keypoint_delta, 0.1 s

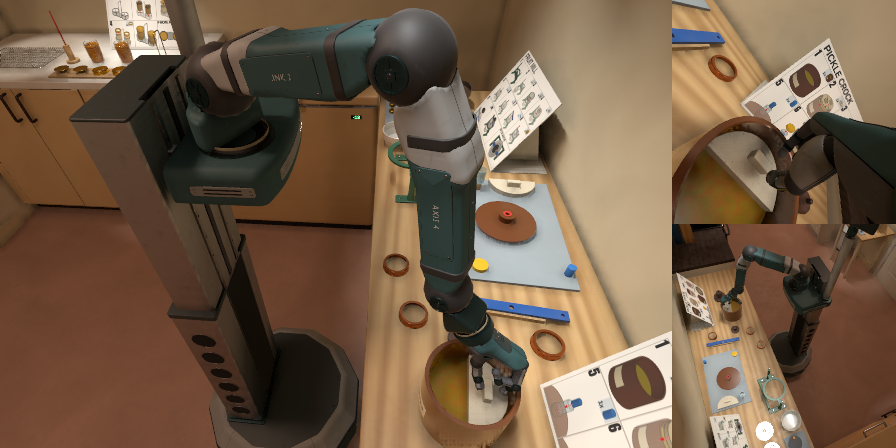R 256 723 306, -8 96 -27, 97 1 -24, 13, tips 15 27 124, 16 67 126, 6 43 74. Base. Camera 872, -3 70 71, 100 4 0

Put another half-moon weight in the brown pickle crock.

R509467533502498490512497494t500500500i500500500m500500500 B500500500
